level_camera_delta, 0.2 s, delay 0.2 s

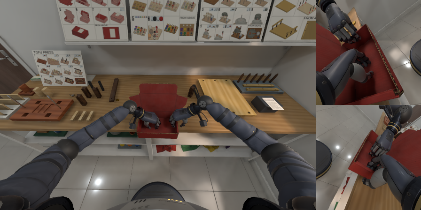R 121 573 348, 0 100 0, -100 0 7, 30, tips 15 24 124, 21 69 125, 4 69 125, -12 70 121, -28 71 109. L -37 615 358, 1 100 1, -100 1 -5, 24, tips 15 -30 123, 21 -70 125, 4 -69 125, -12 -69 121, -27 -72 110. Base. Head 0 48. Camera 1472, 0 74 67, 100 0 0

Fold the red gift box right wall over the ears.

R511470507500499513501t500500500i500500500m500500500r500500500 L495516497499501502501t500502501i501503500m500500500r500499500l500500500 B500500500 E501500
